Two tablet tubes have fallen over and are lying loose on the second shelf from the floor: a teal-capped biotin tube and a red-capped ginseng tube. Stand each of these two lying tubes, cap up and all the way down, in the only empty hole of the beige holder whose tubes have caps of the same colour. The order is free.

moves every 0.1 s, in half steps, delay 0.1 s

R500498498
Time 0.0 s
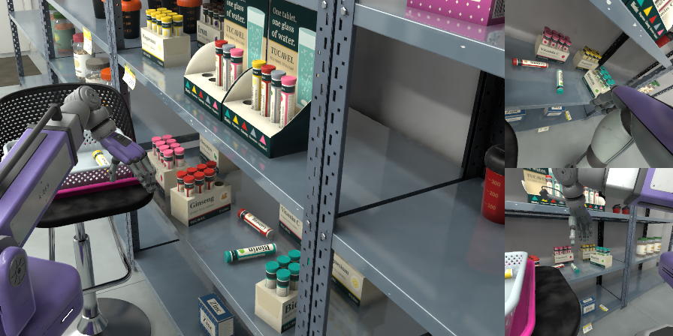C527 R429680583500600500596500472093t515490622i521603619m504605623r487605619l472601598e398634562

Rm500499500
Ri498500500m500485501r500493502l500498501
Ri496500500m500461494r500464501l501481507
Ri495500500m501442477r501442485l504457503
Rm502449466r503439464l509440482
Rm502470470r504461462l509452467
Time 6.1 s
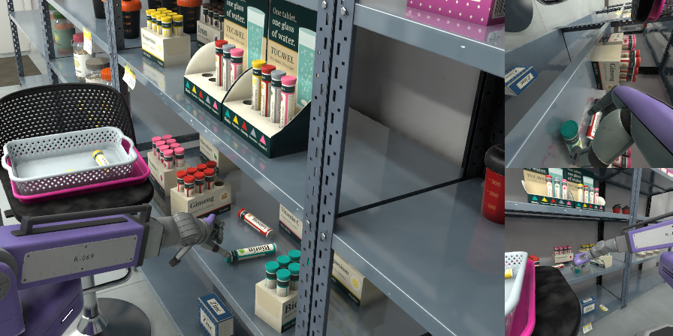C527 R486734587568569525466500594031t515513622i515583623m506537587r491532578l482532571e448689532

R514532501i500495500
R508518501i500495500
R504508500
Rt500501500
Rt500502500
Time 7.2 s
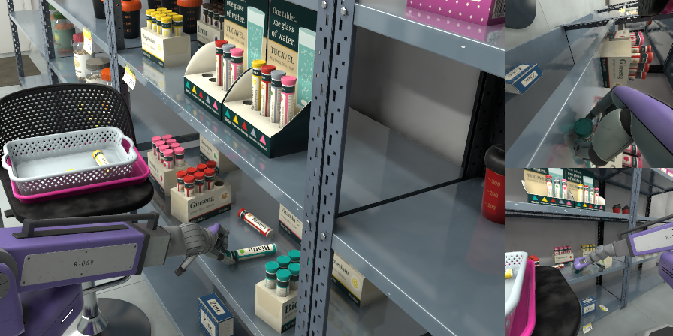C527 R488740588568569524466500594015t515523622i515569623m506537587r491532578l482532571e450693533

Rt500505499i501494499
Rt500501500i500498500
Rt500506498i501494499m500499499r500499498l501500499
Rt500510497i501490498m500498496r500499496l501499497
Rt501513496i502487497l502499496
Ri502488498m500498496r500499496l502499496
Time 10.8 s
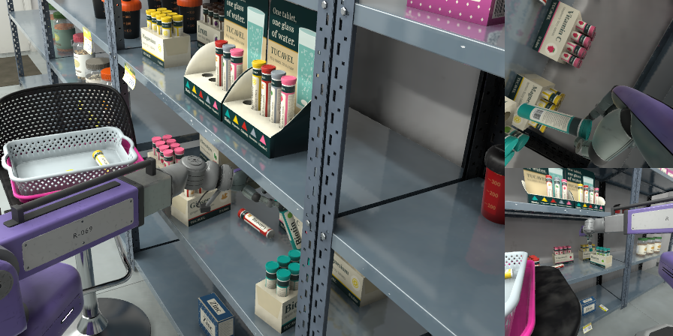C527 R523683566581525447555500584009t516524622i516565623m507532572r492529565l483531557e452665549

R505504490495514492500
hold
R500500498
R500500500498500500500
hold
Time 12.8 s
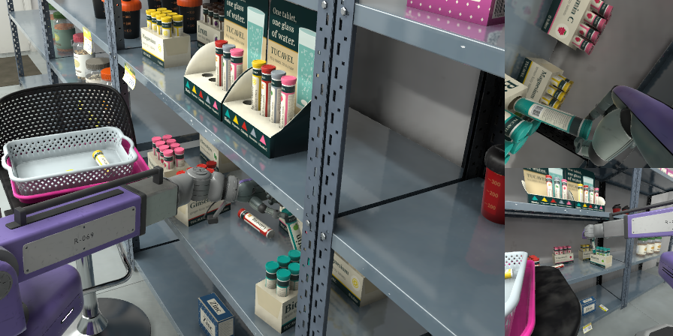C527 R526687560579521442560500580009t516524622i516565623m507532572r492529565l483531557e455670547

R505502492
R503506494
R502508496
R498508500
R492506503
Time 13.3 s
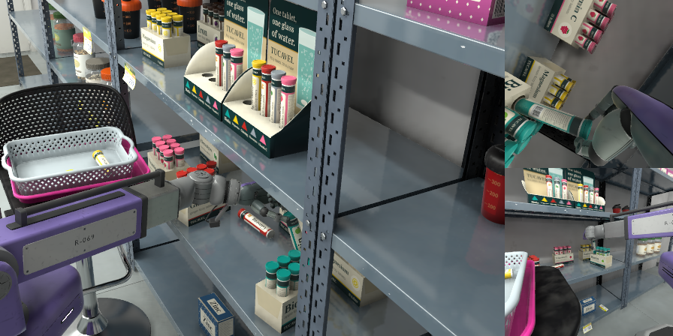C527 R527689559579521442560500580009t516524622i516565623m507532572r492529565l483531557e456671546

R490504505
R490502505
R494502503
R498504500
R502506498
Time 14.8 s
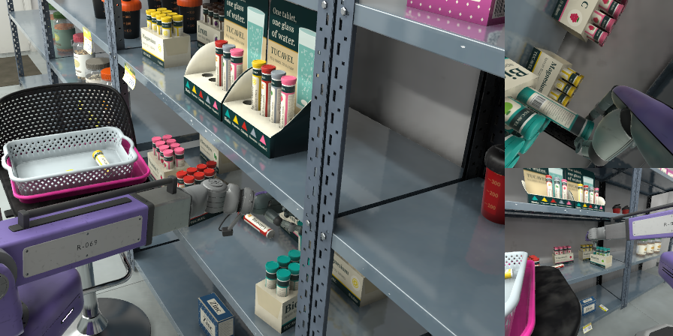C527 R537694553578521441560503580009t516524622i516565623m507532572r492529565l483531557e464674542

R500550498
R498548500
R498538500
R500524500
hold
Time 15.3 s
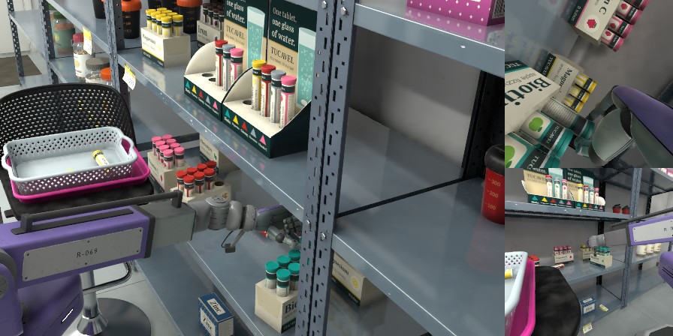C527 R537704553578521441560503580009t516524622i516565623m507532572r492529565l483531557e464684542

R500502498
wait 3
Rt501504499i500497499r500500499l500500501
Rt499500500i500501500r500499500l501500500
Rt500499500r499500500l501500500
Ri500501500r500500499l501500500
Rt500499500i500501500l500500501
Rt500499500i500501500r500500499l500500501
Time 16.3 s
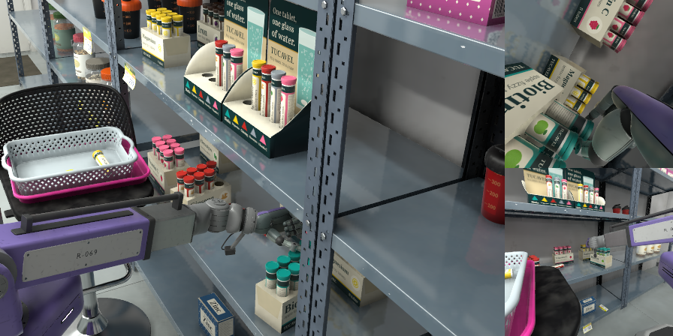C527 R537705552578521441560503580011t517523622i516567623m507532572r492529565l483531557e465684542

Rt499495500i500505500m500500501r500500501
Rt499492500i500511500m500500505r500500504l500500502
Rt498494500i499510500m500500507r500499506l500501508
Rt499499500i499505500m499503510r499502508l500500506
Rt499502500m499503509r499502507l499501506
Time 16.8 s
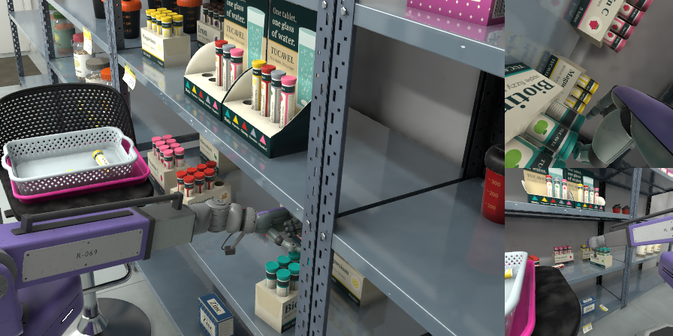C527 R537705552578521441560503580024t515516622i515577623m507532578r492528570l483531562e465684542

Rt500503500i500499500m500501503r499502505l499501504
Rm500501503r500501504l500501506
Rm500501503r500501502l500501505
Rm500501503
Rm500501502
hold
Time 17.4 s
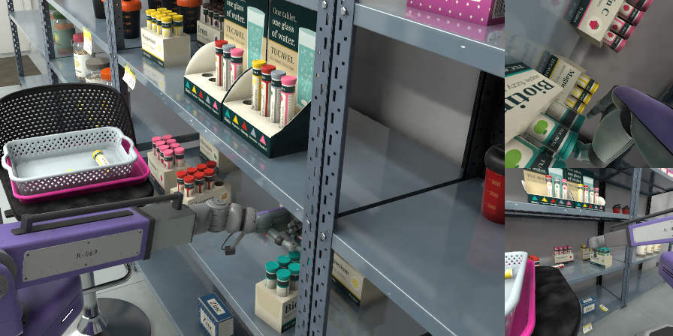C527 R537705552578521441560503580022t515519622i515576623m507536587r491531578l482532570e465684542

R496496502502500502500t500498500i500502500
R485488517505502506500t500495500i500505500
R471478539509504511500t500493500i500507500
R460478568514506517500t500494500
R456482592518506521500
R457494604518506521500
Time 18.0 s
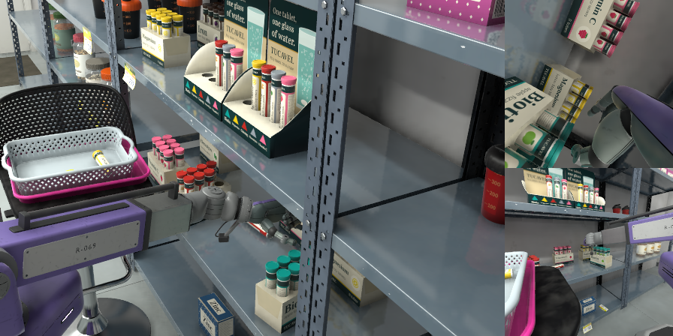C527 R531702562574532441562502579033t515512622i515583623m506536587r491532578l482532570e461676553

R459502608518504521500
R463514606518504521500
R465520607518502521500
R467526605518502521500
R469530605520502518500
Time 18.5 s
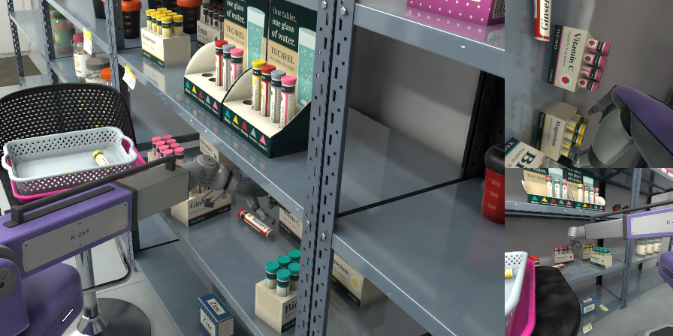C527 R521706590565553445564502577033t515511622i515584623m506536587r491532578l482532570e458672577

R471536601520504518500
R473544601520504520500
R476550594520504522500
R480556588522502522500
R489556563520504518500
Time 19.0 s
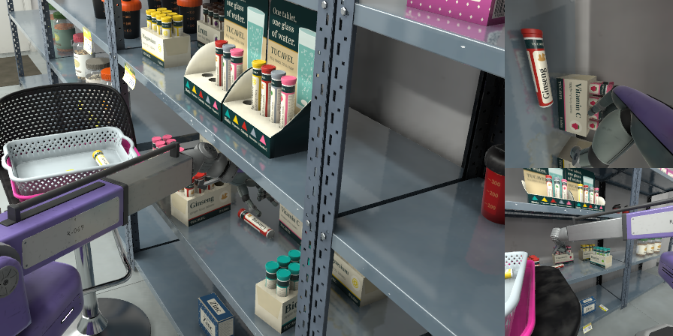C527 R513717616552571452567501574034t515511622i515584623m506536587r491532578l482532570e459676597

R499552536517506515500
R503530512511504509500
R502510502
hold
hold
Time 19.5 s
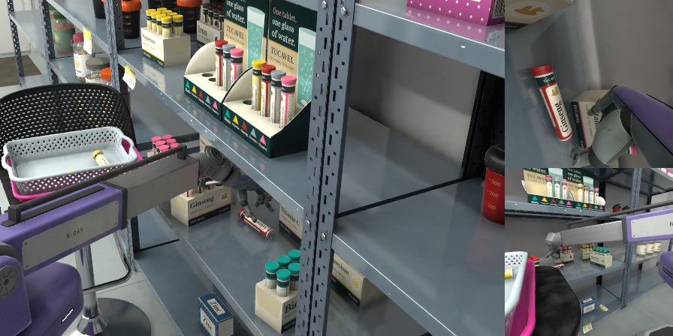C527 R513727623544580458569500572034t515511622i515584623m506536587r491532578l482532570e461680600

R504512498
R508526497
R510538495
R511540493t500502500
R511540493t500506500i500496500
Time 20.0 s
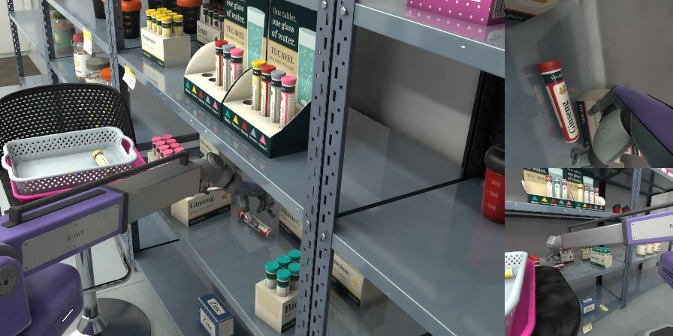C527 R514734622544580458569500572033t515511622i515584623m506536587r491532578l482532570e463686599

R511538491t500505500
R509530491i500496500
R505518494i500496500
R502508498
Rt500501500
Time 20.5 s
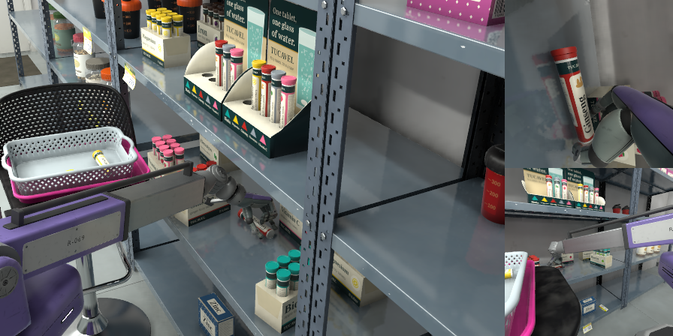C527 R516740621544580459569500572025t515517622i515577623m506536587r491532578l482532570e465692598

Rt500502500
Rt500502500i500496500
Rt500503500i500495500
Rt500503500i500495500
Rt500504500i500494500
Rt500504500i500494500
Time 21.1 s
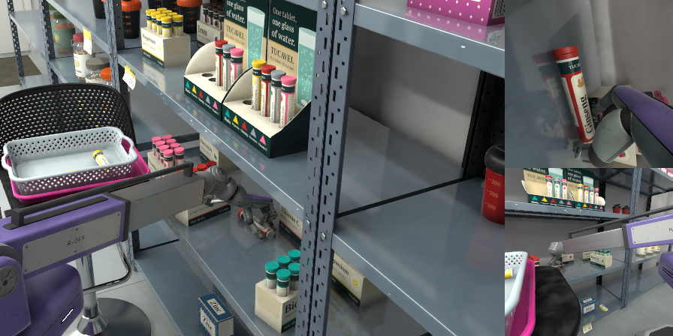C527 R516741621544580459569500572019t515520622i516572623m506536587r491532578l482532570e465692598

Rt500505500i500494500
Rt500505499i500494499
Rt500505499i500495499
Rt500503499i500497500
Rt500508498i501492499m500499497r500499497l501500498
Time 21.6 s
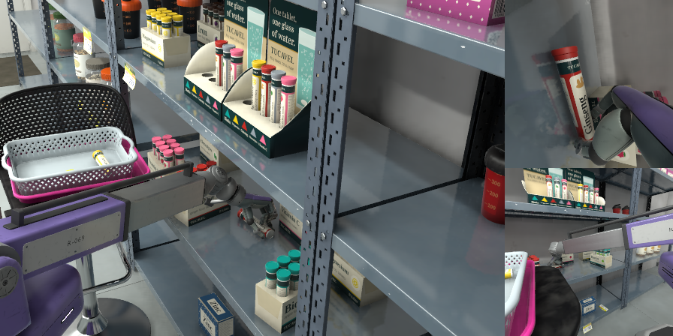C527 R516741621544580459569500572011t515524622i515566623m506536587r491532578l482532570e465692598

Rt501512497i502487498m500498496r500499496l501499496
Rm500498496r500499496l502499496
Rt501514496i502488497m500498496r500499496l502499496
Rm500498496r500499496l502500496
Rm500499496r500499496l501499496
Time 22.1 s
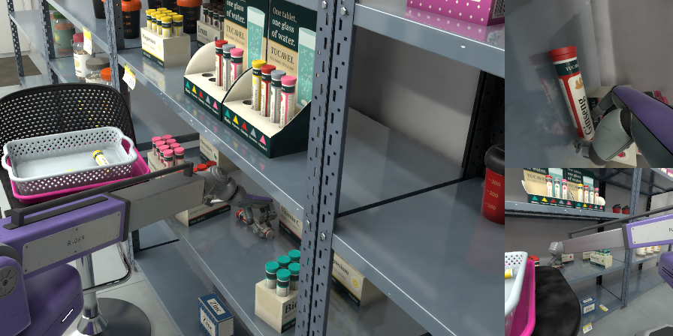C527 R516741621544580459569500572009t515525622i516564622m507534582r492530574l483531565e465692598

Rm500499496r500499496l501499496
Rm500499496r500499496l500499496
R502498496t501512497m500499496r500499496
R507496485500496500500t500511497i501489498m500499496r500499496
R515496469500492500500i501490498m500499496r500500496l500501499
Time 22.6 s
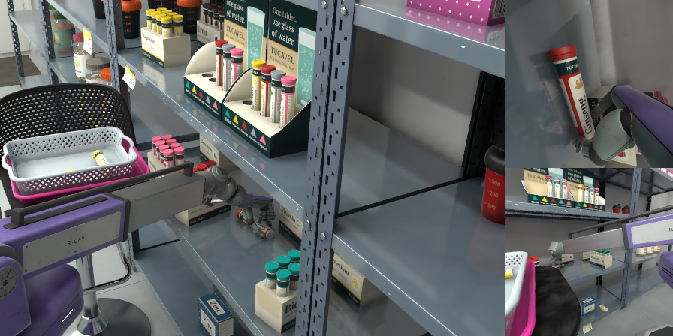C527 R517741621544580459569500572008t515525622i516564622m507532576r492529568l483530559e465692597

R526494448500486500500t500510498i501490498r500500496l500501499
R534494433500484500500i501491498m500500497
R538496426500482502500t501510498m500501498r500500497
R540498426500480500500i501493499r500501498
R538498426500480500500t501510498l501500501
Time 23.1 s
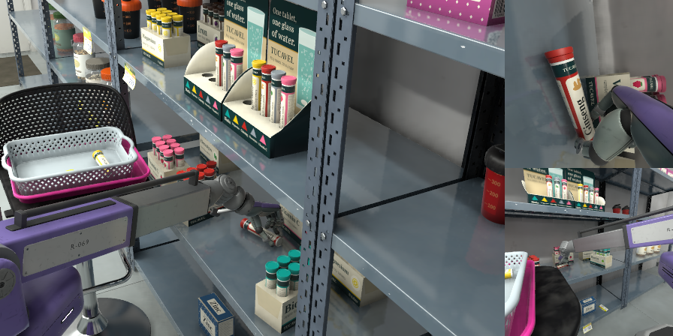C527 R524740607548580464559500581009t515524622i516563622m507532571r492528565l483531557e472691578

R536498429500482500500
R529498443500486500500
R519500464502490500500m500500501l500500502
R509500483
Ri501494499
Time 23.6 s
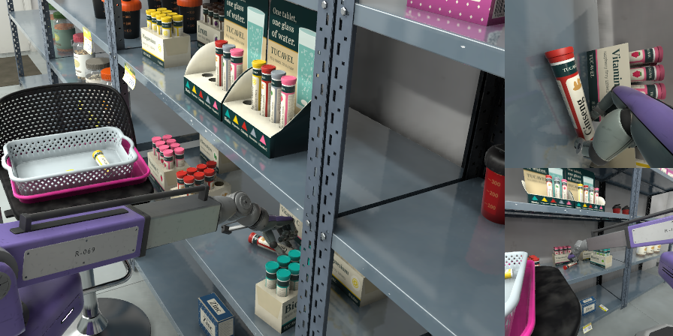C527 R531740593553580472548500588009t515524622i516564622m507532571r492529565l483531557e478692563

hold
hold
Rt500505499i500497499r500500499
Rt500499500i499500500r500500501l500500499
Rr499500500l500500499
Rt500499500i500501500r500500499l501500500
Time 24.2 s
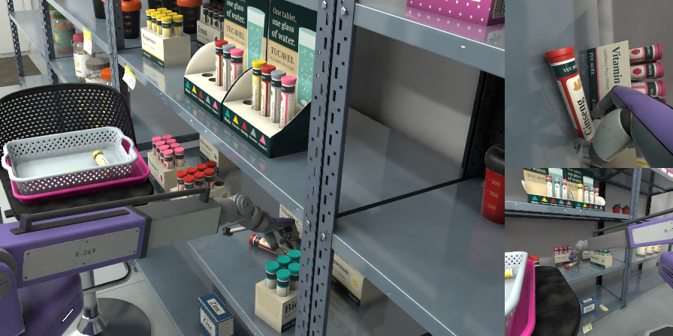C527 R532740593553580472548500588011t515522623i515564623m507532572r492529565l482531557e478692563

Ri500501500r500500499l500500501
Rt500499500i500502500
Rt500496499i500505500m500500501r500500501
Rt500497499i500507500m500500505r499501506l500501504
Rt500499500m500502511r499501507l500500508
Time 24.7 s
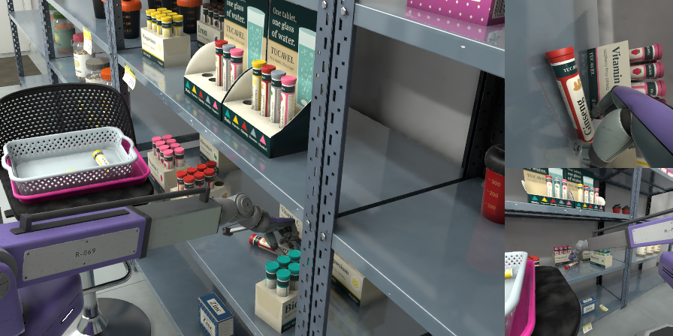C527 R532740593553580472548500588016t515519622i515569623m507532573r492529567l482531559e478692563

Rt500502500r499501504l501499508
Rt500499500i499505500r500501503l500501507
Rt500499500m500501503r500501503l500502506
R500490498t500497500i500505500m500501503r500501503l500502504
R500476498t500494500i500506500r500501503
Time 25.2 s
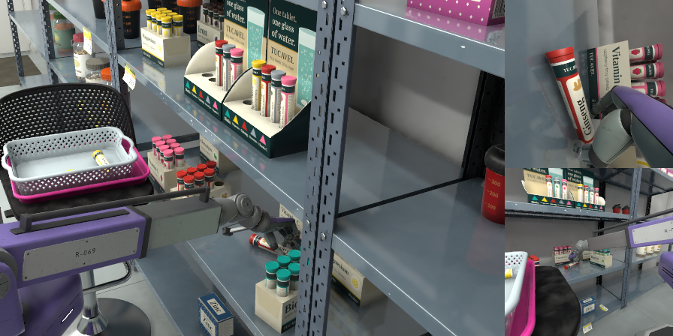C527 R532740593553580472548500588022t515519622i515576623m507534584r492531575l482532569e478691563

R492456503498504498500t500492500i500508500m499501502r500500502l500501502
R481436512495510494500i500506500m499501502
R464434525495514490500r500500501
R447446541495512490500m500501501l501500501
R436470550493510493500
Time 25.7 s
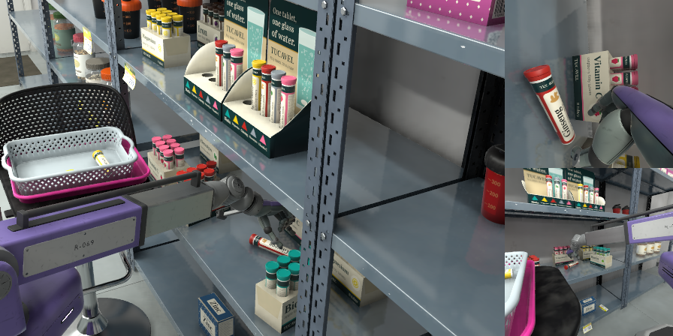C527 R525727598554577465554500584034t515511622i515584623m506536587r492532578l481533570e470681570

R430488554493508493500
R429500558495508492500
R431506558495508492500
R438506554495508492500
R448502545495508494500
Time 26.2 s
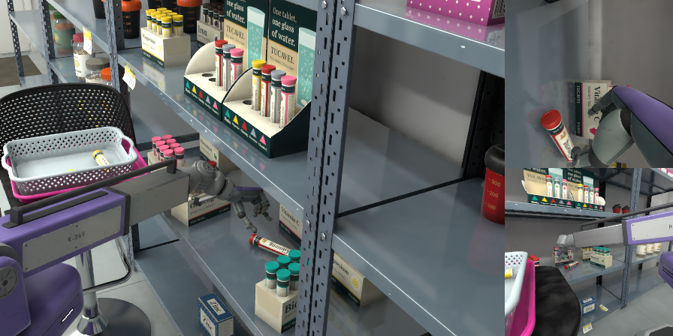C527 R508726612556571458560500580034t515511622i515584623m506536587r492532578l482532571e453683587

R466498527496506496500
R483496512
hold
hold
hold
R503512494502496500500
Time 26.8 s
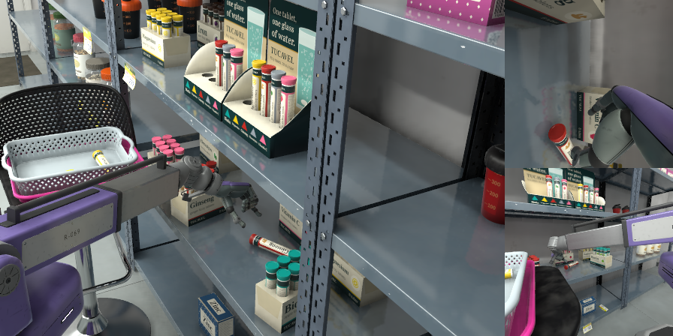C527 R504726615556569455562500578034t515511622i515584623m506536587r492532578l482532571e449684592

R505526488502492500500
R506538481500490500500
R506540481500490500500t500502500i500495500
R509542483500492500500t500505500i500492500
R511540485500494500500
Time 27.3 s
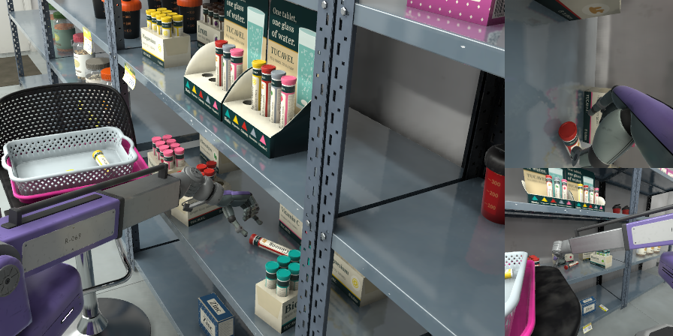C527 R505734612559569459557500582032t515512622i515582623m506536587r492532578l482532571e450692586

R509530489
R507520491
R504508496
Rt500497500i500499500
Rt500502500i500494500m500500498r500499498l501500499
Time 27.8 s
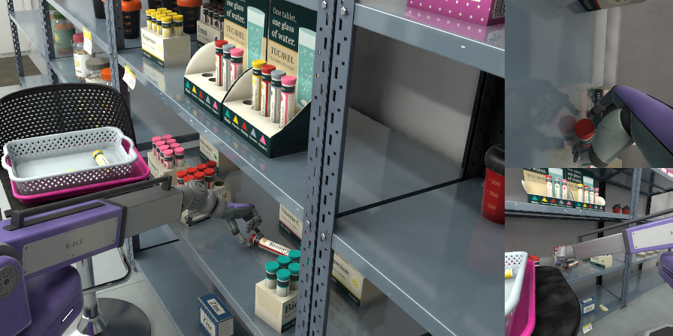C527 R507740610560569460555500583026t515516622i515577623m506536587r492532578l482532571e452696584

Rt500497500i499499500m500501500r500499500l501500500
Rt500501500i499497500m500500501
Rt500503500i500497500m500500501l500500501
hold
Rt500505500i500497500
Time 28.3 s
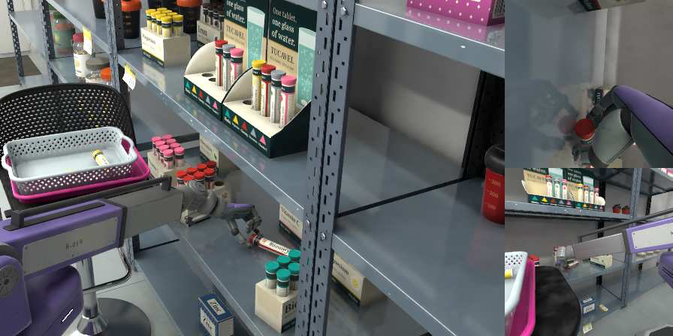C527 R507740610560569460555500583021t515517622i515571623m506536587r492531578l482532571e452696584

Rt500505500i500497500
Rt500505500
Rt500505500i500497500
Rt500505500i500497500
Rt500505500i500496500
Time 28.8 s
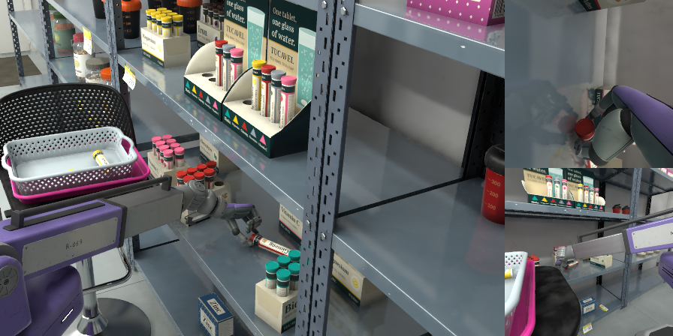C527 R507740610560569460555500583013t515523622i515567623m506536587r492531578l482532571e452696584

Rt500502500i500499500
Rt501506498i501494499m500499498r500500498l501500499
Rt501511496i502490498m500498496r500499496l501499497
Rt501513496i502488498m500498496l502499496
Rm500498496r500499496l502499496
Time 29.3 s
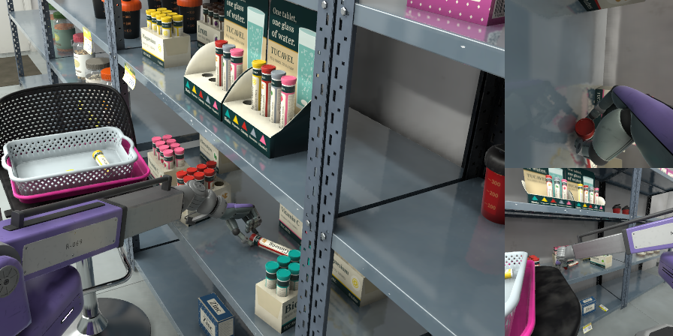C527 R507740610560569460555500583010t515525622i516566623m506535584r492530576l482531568e452696584

Rm500498496r500499496l502500496
Rm500499496r500499496l501499496
Rm501499496r500499496l501499496
Rm501499496r500499496l501499496
R500496498t501511497i501491498m500499496r500499496
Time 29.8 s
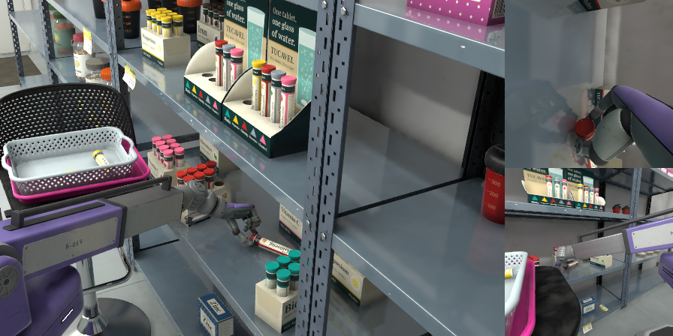C527 R507740610560569460555500583009t515525622i516565623m507533578r492529571l484530561e452696584

R500482498t501510497i501492498m500499496r500499496l500500498
R504460496t501510498i501493499m500499496r500499496
R513430491t501509498m500500496r500500496l500501499
R525408482i501494499l500501499
R538398475i500495499m500501498
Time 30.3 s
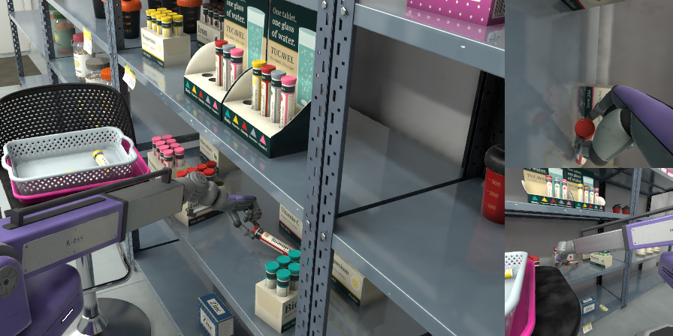C527 R509728609560569460555500583009t516524622i516565623m507532572r492528566l483530558e454685582

R545402468500498500500t500509498r499501498
R544416470500492500500
R536434473500484498500
R521454482502474496500
R507464489501466494500m500500501l501500501
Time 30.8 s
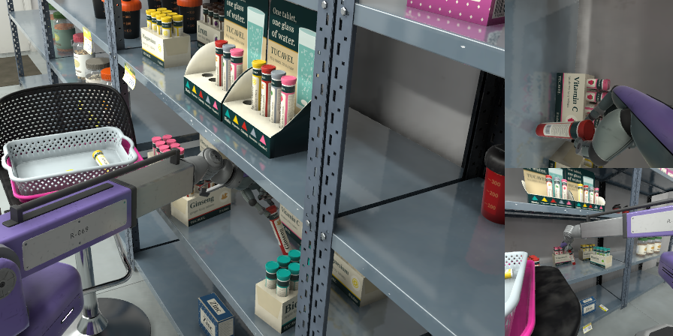C527 R519709602564569467546499589009t516524622i515565623m507533571r492529565l483531557e462669572

R496472498501460492500
R490476503501460492500
R487476507503460492500m500500501l501500502
R483476512503460492500
R477476516503462490500
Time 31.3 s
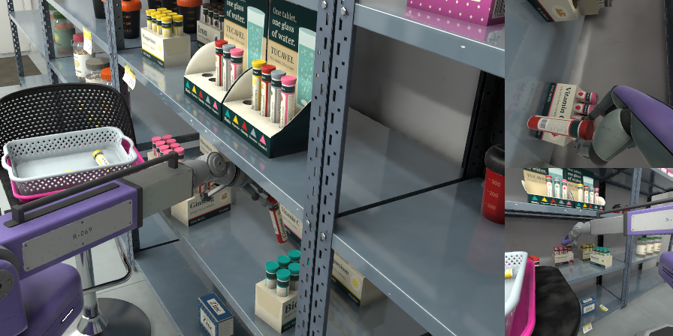C527 R517703605576564492513496599009t515524622i515565623m507533572r492529566l483531558e462666561

R473476518503462490500
R472478521505464490500
R472478523505466490500
R470480525505468490500
R470480527505468492500
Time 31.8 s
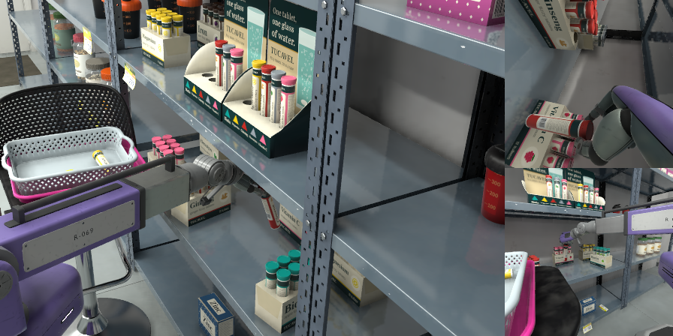C527 R510698611580557518483494598009t515524622i515565623m507533572r492529566l483531558e461665555

R468480529507468491500
R466478529509468491500
R463478533509466489500
R461478536509464489500
R459478540511462491500
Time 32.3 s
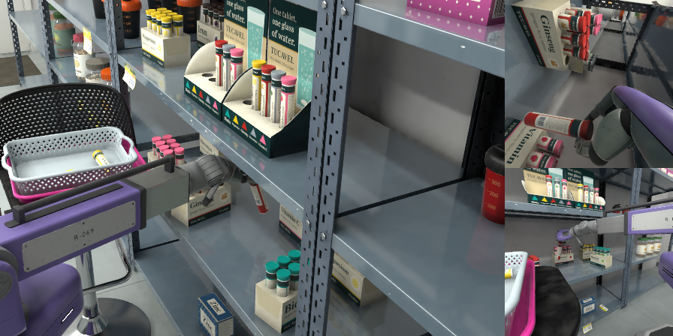C527 R501692620577548543456491589009t515524622i515565623m507533572r492529566l483531558e461665554

R457476540511462491500
R459478540511462493500
R459480540512460495500
R463484539510458497500
R465484537508458499500
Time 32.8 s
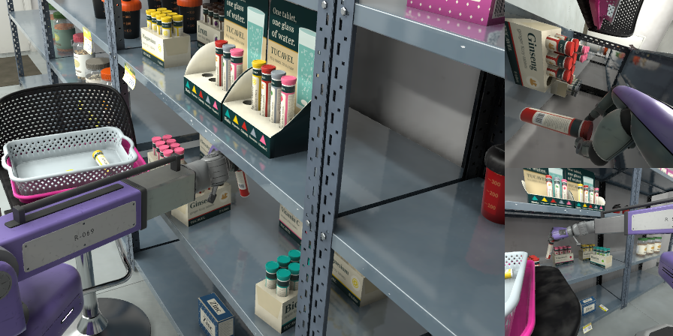C527 R491687631561538569429487569009t515524622i515565623m507533572r492529566l483531558e465666558

R469488535506458501500
R473490531504458504500
R476494528501458506500
R480496526497458506500
R486500519497466506500
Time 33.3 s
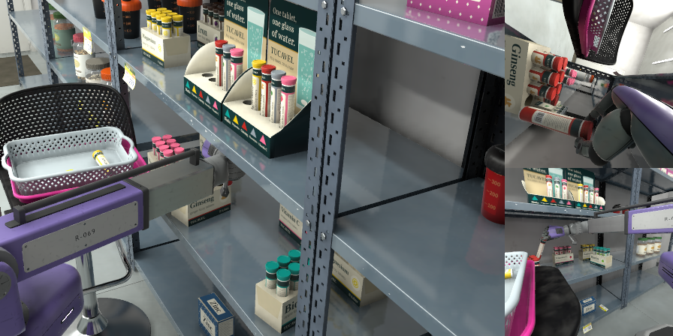C527 R484685639533538587410484541009t515524622i515565623m507533572r492529566l483531558e477665566

R491502511496476504500
R494502505
hold
hold
hold
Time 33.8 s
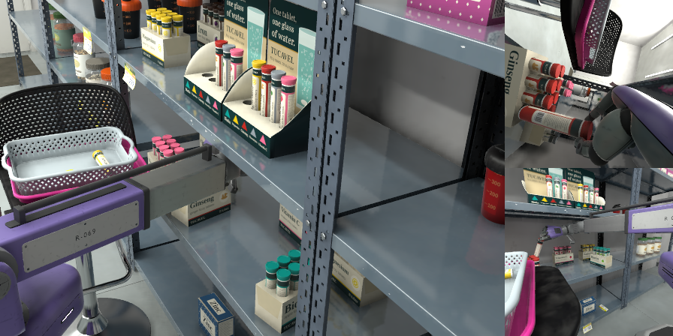C527 R482686641523540589407483532009t515524622i515565623m507533572r492529566l483531558e481665570

R500498502
R501500506
R501500508
R499500508
R499500508
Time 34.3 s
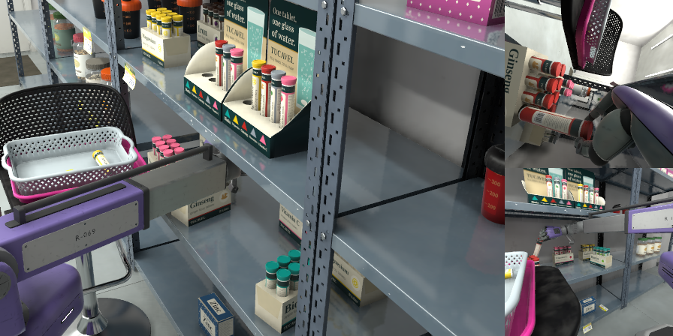C527 R483686642523540589407483531009t515524622i515565623m507533572r492529566l483531558e481665571

R499502508
R499502508
R497500508
R495500508
R495500506
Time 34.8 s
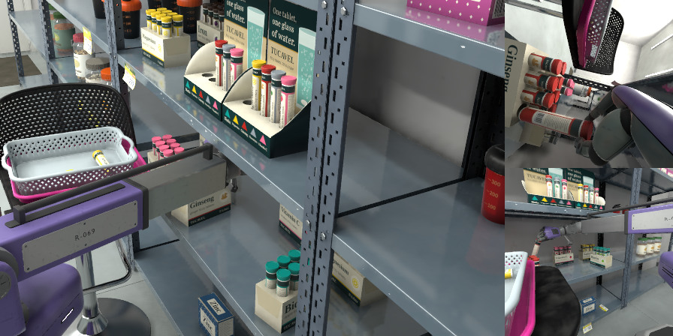C527 R482687645523540589407483531009t515524622i515565623m507533572r492529566l483531558e481666574

R497500506
R497500506
R497502506
R498506502
R500506498
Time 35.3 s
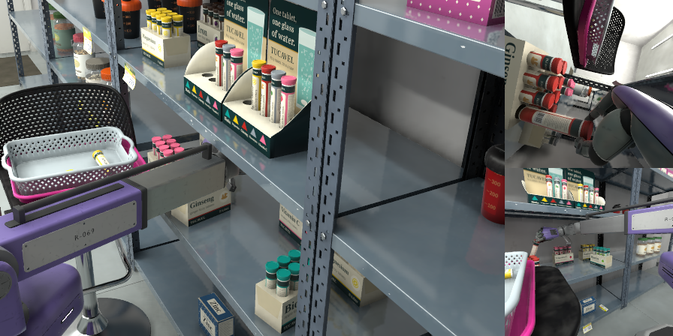C527 R481688647523540589407483531009t515524622i515565623m507533572r492529566l483531558e481667575

R501504492
R501502488
R503502488
R501502490
R502504496
